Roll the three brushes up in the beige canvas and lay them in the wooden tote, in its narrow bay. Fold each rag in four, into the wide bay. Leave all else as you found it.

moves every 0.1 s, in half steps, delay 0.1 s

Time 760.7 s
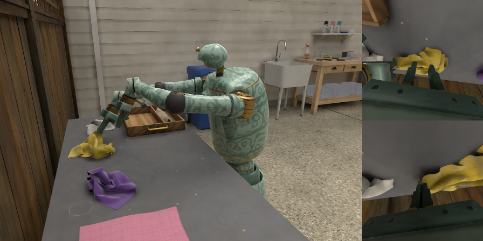C519 R389628567448579468552500414002e464585640 L419611549459591491522500402029e494569504

R508498469 B501492494
R505500476500498500500 L500500500 B500494495
R506496485 B500496497
hold
hold
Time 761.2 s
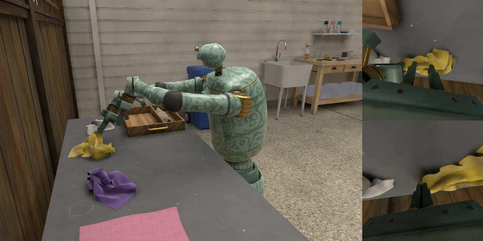C519 R389628568448579468552500414002e465586640 L418611554458591491520500402029e492569508

R500500500
hold
hold
L502500494501498498500
L504504489
L506508479502494494500
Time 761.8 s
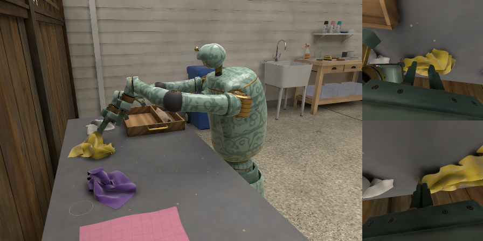C519 R389628567448579468552500414002e465586640 L418612553459591491521500402029e492569508

L506510468501490492500
L507514460502488490500
L507516458502488488500
L505522459505490487500
L500526466504492489500
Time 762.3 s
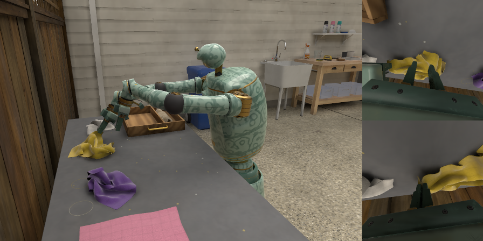C519 R389628567448579468552500414002e465586640 L420616543469595490530500405029e493570504

L494532472503494486500
L489536479503498486500
L485538484505500487500
L482540485505500487500
L483536487502500488500
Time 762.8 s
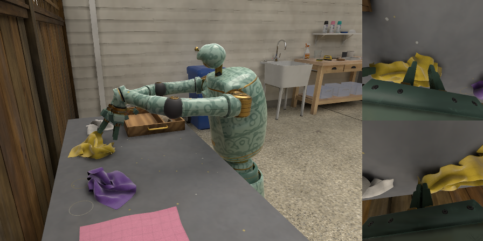C519 R389628567448579468552500414002e465586640 L417625537480598493533500406029e492575506

L486532491502500490500
L492520493502500494500
L495512496
L497504497500500500500
hold
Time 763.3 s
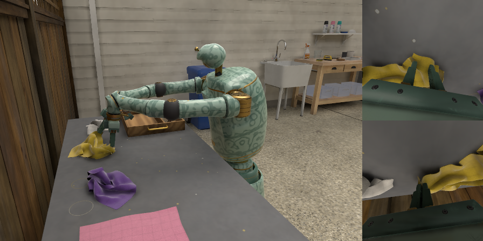C519 R389628567448579468552500414002e465586640 L414632535487599496533500405029e490579514

hold
L502498501
hold
L502502501
L501506503500498500497
L499514504
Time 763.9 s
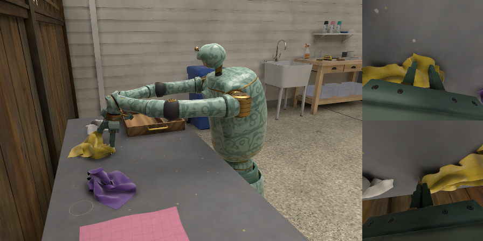C519 R389628567448579468552500414002e465586640 L414632535487599495533500405029e490579514

L499518504500500500494
L500520504500500500500
L501516503
L501512503
L502508501
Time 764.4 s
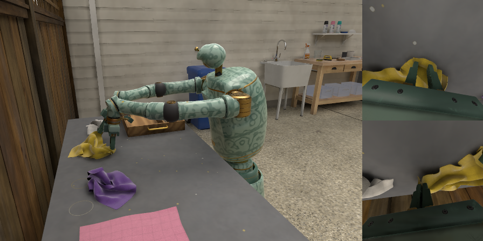C519 R389628567448579468552500414002e465586640 L414637536487599495533500406023e489582515

hold
L500500500500500500503
L500498500
hold
L502498501500500500497
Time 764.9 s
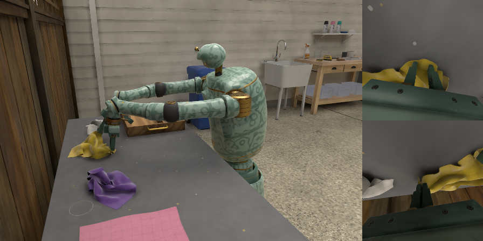C519 R389628567448579468552500414002e465586640 L414638536487599495533500406026e489583516

hold
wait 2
L502500501
L502502501
L503504499500500500503
L501506498
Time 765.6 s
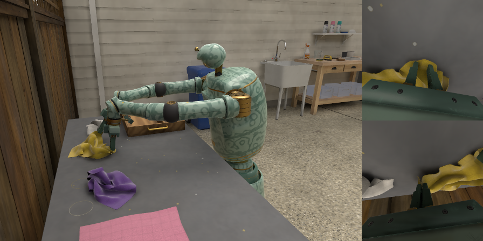C519 R389628567448579468552500414002e465586640 L414638536487599495533500406023e489583516

L500504500500500500497
L502502501
L502502501
hold
L500504500
L501504498500500500495
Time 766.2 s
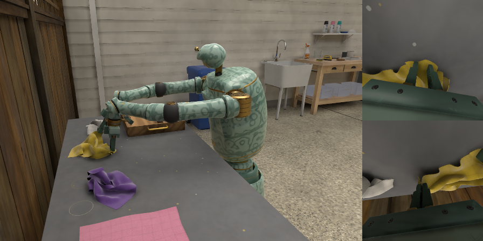C519 R389628567448579468552500414002e465586640 L414639536487599495533500406023e489583516

L503504497
L504504495500500500494
L503504493
L503504493498500499496
L504504491
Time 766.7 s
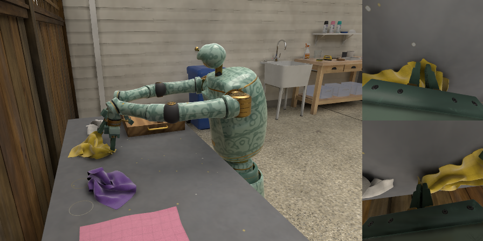C519 R389628567448579468552500414002e465586640 L414639536487599496533501406012e490583514

L504504491498500499497
L504504491
L504506491
hold
L502504494
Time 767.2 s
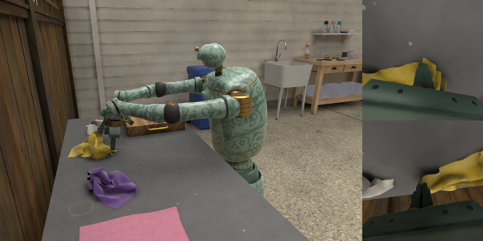C519 R389628568448579468552500414002e465586640 L414639534487599496533500406000e490583513

hold
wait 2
L501498498500500500500
L501496498
L501490496
L501482496500500500514
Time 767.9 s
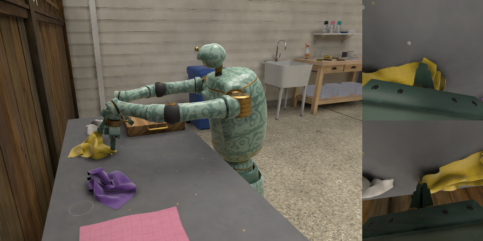C519 R389628567448579468552500414002e465586640 L415638534487599496533500406000e490583512

L504474495
L507472492498500499528
L508476490
L508480490500500500506
L505486493
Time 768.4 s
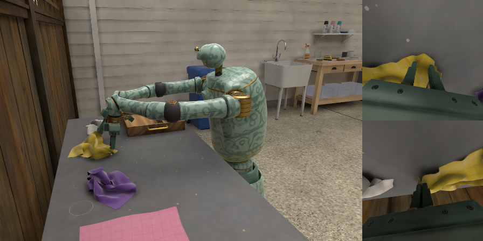C519 R389628567448579468552500414002e465585640 L416633532487599495533500406034e491580509

L504490495
hold
hold
hold
L502498501500498500500
L502498501500492500500
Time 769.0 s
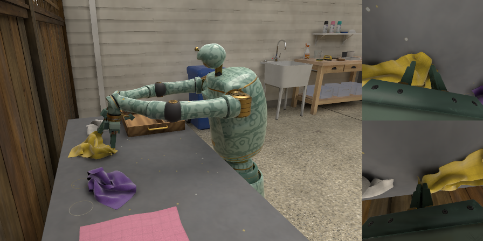C519 R389628567448579468552500414002e465586640 L416631531487599495533500406034e491579508

L504500501503486499500
L506502500504480500500
L508502501504476500500
L507502503504472500500
L507502503505470498500
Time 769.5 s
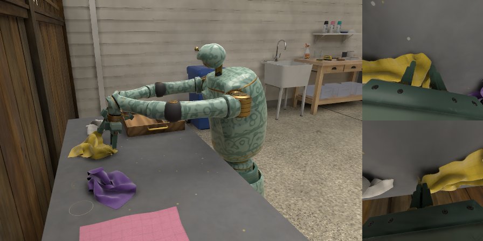C519 R389628567448579468552500414002e465586640 L417632531488599496546502411034e491579508

L507502503505470498500
L506502500505470498500
L506502500504472500500
L506504502503476499500
L506508502503480499500
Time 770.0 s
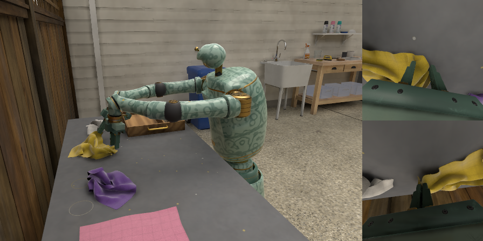C519 R389628567448579468552500414002e465586640 L419633532490600497570505429034e491579507

L504512501503488499500
L504516500502494501500
L502516501500498500500
L502514501
L501510503
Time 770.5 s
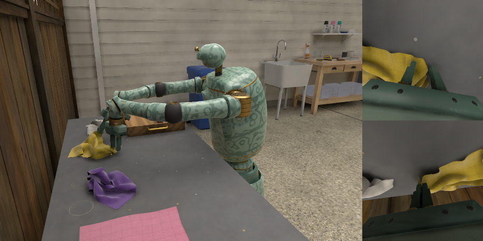C519 R389628567448579468552500414002e465586640 L419636532491600498576505435034e492581507

L502506501
hold
hold
hold
L500500500
L500504500
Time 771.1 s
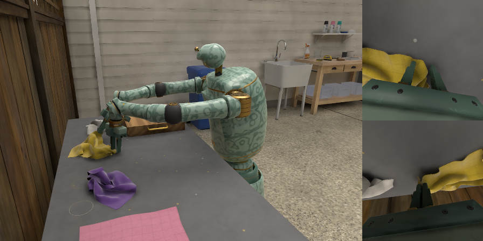C519 R389628567448579468552500414002e465586640 L419638532491600498575505435034e491582507

L502506501
L502506501
L503506499
L502508501
hold
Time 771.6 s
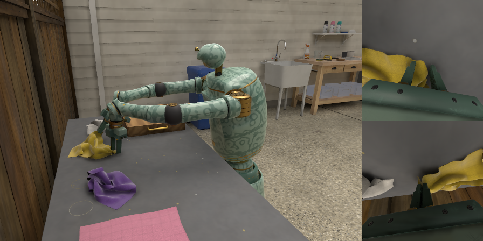C519 R389628567448579468552500414002e465585640 L419639532491600498575505435034e491583507

hold
hold
hold
L500508500500500500496
hold
L499506502501500498495
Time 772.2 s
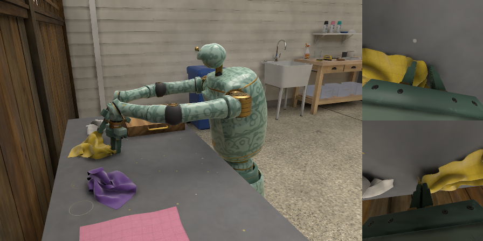C519 R389628567447579468552500414002e465586640 L419639532491600498575506434031e492583507

hold
L499508502500500500494
L499508502
L500508500498500499497
L499508502
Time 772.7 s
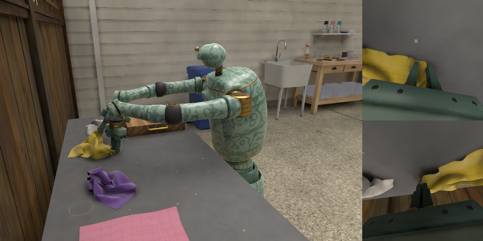C519 R389628567447579468552500414002e465586640 L419639532490600499575506434017e491583508

L499508502499498497496
hold
L499506502498500499495
L497506501
L497508501500500500497
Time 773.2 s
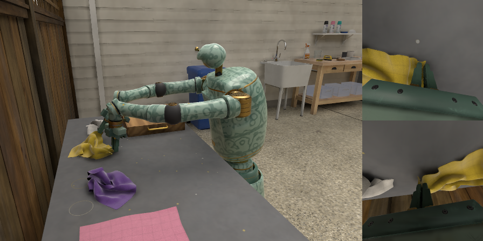C519 R389628567448579468552500414002e465586640 L418639533491600498576505435006e491583509

hold
L499508502
hold
L499508502499500497497
hold
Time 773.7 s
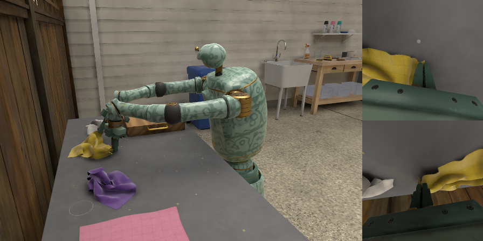C519 R389628567447579468552500414002e465586640 L418639533491600498576506435002e491583510

hold
L502508501500500500504
hold
hold
hold
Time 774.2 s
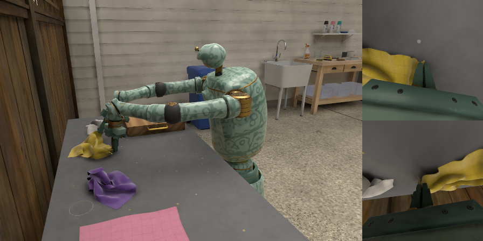C519 R389628567447579468552500414002e465586640 L417639533491600498576505435002e491583511

hold
R501496498 L502502501
R501492498500498500500 L503496499498500499500
R502486494501496498500 L504484495496500500500
R505482493 L507472492494500500500
R505478491503496499500 L510460491494500500500
R506472489503494499500 L510454491493500502500
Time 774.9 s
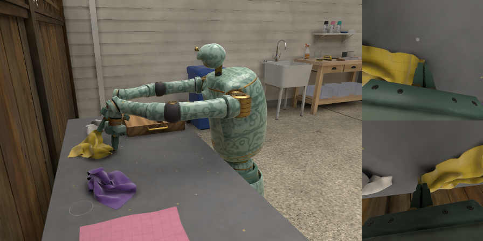C519 R389625566449580468553500415002e465584639 L418635532491599495576503435002e491581510

R506466489503494497500 L514450490492502503500
R509462493504496500500 L519448490494502504500
R515458493507498503500 L523444490495502507500
R517452494509498504500 L528440489496504509500
R517448494509498504500 L530436490498506510500
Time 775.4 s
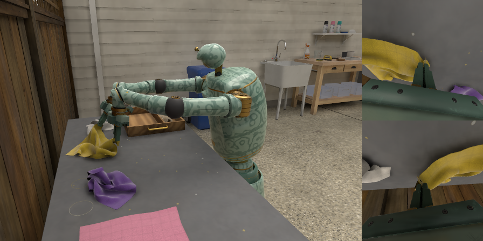C519 R392616564450581469556504418002e465580637 L423622530486598489575503433002e493574503

R519446494509498504500 L531436490498506510500
R519448496509500504500 L531438490498504510500
R519446496509500505500 L530438490500504511500
R519446494509500505500 L530438490500506511500
R521448495511498504500 L530436490498506510500
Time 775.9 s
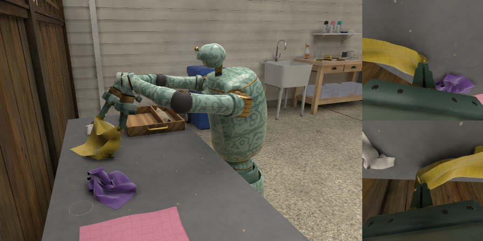C519 R396602563447581476557513419002e466572635 L430606527476596489571510430002e500565492

R521446495509498504500e508460490 L531436492498504510500
R522444498507500505500 L532438495498504510500
R526442499505500504500 L534438496496504511500
R530440499 L534438494496504511500
R532438499499500502500 L536436496496504511500
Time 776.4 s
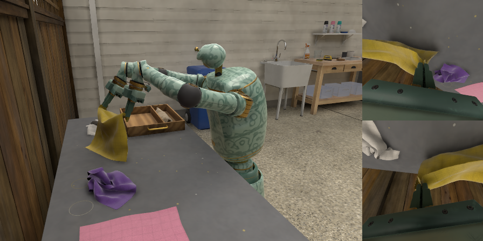C519 R402588562444580480557520420002e467562634 L438589525465593488566515427002e507557485

R532436499499500504500 L536438496495504509500
R532438501 L536438496495502509500
R532440501499500502500 L535440498494502511500
R532440499499500502500 L535440498494504511500
R534438500499500504500 L537438499494504511500
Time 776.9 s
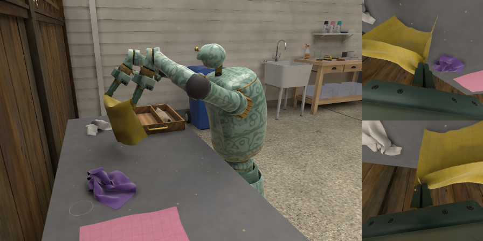C519 R410572562442579480556521420002e469554636 L447573524456588484562517424002e515548481

R534438500 L536438496495504509500
R532440499501500503500 L536440496495504509500
R530444499501500503500 L533446498495502509500
R526452499 L529454498496502509500
R519466501499500502500 L519466501498502506500
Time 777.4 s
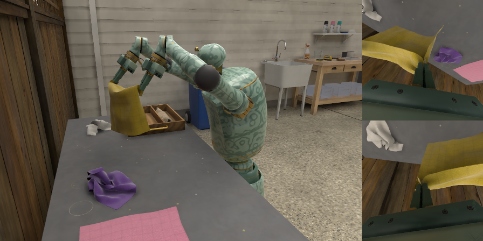C519 R418557562440577479556522420002e473545636 L456558524448584482559519421002e523539480

R512478502 L513478501499502504500
L504488500
R502496501
hold
L502500501
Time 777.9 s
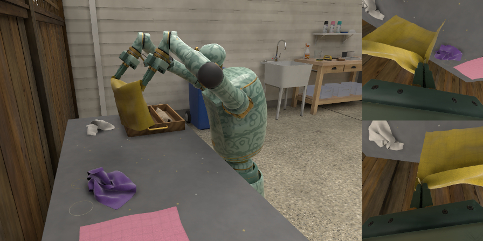C519 R420553562439577479556522420002e475542636 L458554524446582482557520420002e526537480

hold
hold
hold
hold
hold
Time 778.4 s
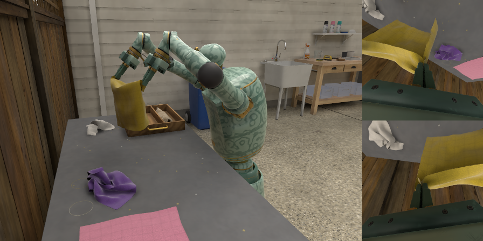C519 R420553562439577479556522420002e475542636 L458554524446582482557520420002e526537480

B500501500
B497506503
B493514507
R506496496 B488523511
B484531515
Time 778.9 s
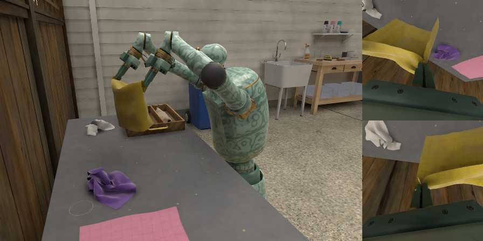C519 R423553557440577478557522421002e476542632 L461554519447582481558519421002e529537477

B480537517
B478542520
B477544521
B477544521
B478542519
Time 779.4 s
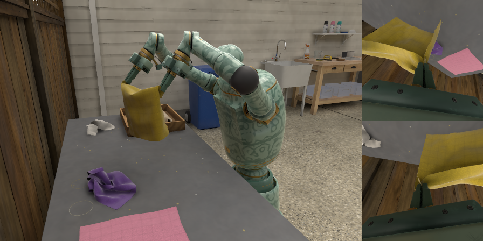C519 R442553528441577474562522425002e488542608 L482555492448582477564520425002e551537456

B481537517
B484531515
B489522511
B494512506
hold
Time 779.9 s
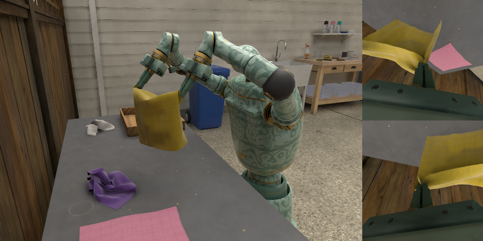C519 R457553506442577472566523428002e501542587 L500554473449582475567520429002e572537439

hold
hold
hold
hold
hold
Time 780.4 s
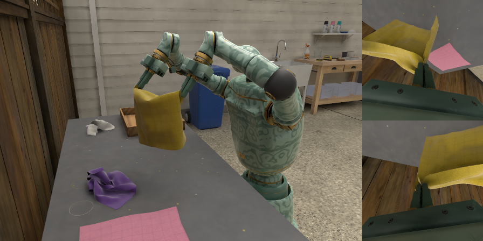C519 R457553506443577471566522428002e501542586 L500554473449582474567520429002e573537438

hold
hold
hold
hold
hold
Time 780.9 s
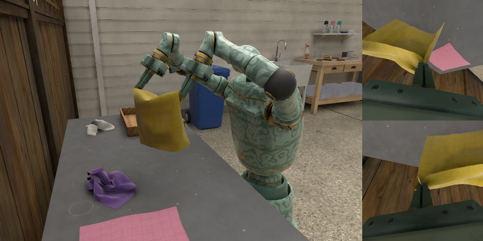C519 R457553506443577471566522428002e501542586 L500554473449582474567520429002e573537438

hold
hold
hold
hold
hold
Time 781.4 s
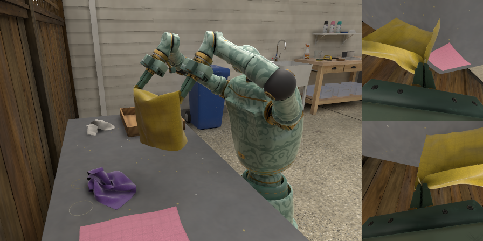C519 R457553506443577471566522428002e501542586 L500554473449582474567520429002e573537438

hold
hold
hold
hold
hold
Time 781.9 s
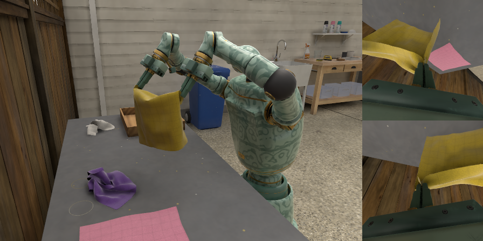C519 R457553506443577471566522428002e501542586 L500554473449582474567520429002e573537438

hold
hold
hold
hold
hold
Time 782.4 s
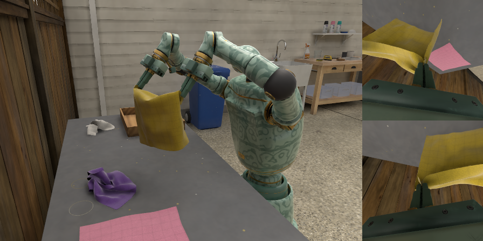C519 R457553506443577471566522428002e501542586 L500554473449582474567520429002e573537438

hold
hold
hold
hold
hold
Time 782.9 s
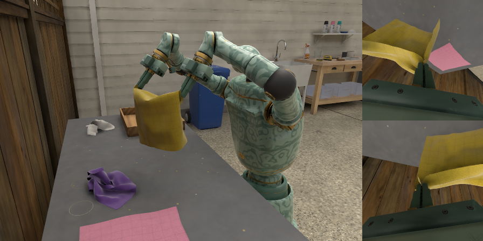C519 R457553506443577471566522428002e501542586 L500554473449582474567520429002e573537438

hold
hold
hold
hold
hold
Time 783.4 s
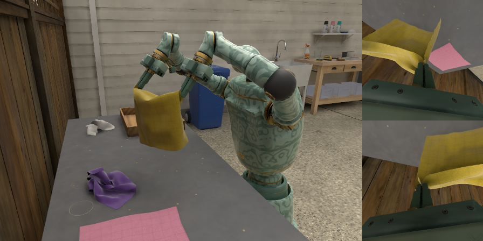C519 R457553506443577471566522428002e501542586 L500554473449582474567520429002e573537438

hold
hold
hold
R502500505 L502500505
R503500508501498498500 L505500508501500498500
R505500515503498497500 L511500517
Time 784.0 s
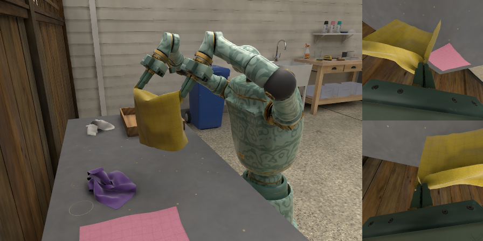C519 R457553507443577471566522428002e501542586 L500555473449582475567520429002e573537438

R509502521504498495500 L514502525503498497500
R513504528506496496500 L518502532504498495500
R513504535507494494500 L519504539504498495500
R515506540507494492500 L524506545505498493500
R516506542509494493500 L527506549505498493500
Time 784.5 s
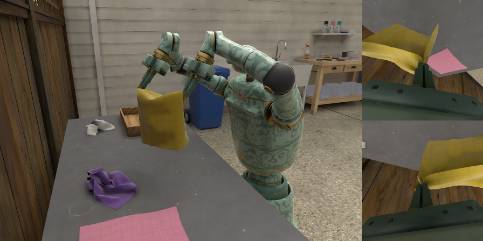C519 R460554513447580473570523432002e500542591 L504556481452585476569519430002e573533441

R517506545510494491500 L528504551505498491500
R517506545510494491500 L526504550507498492500
R517506545510494491500 L526506550507498492500
R518506543510494491500 L526506550505500493500
R517506545508494490500 L528506551505498493500
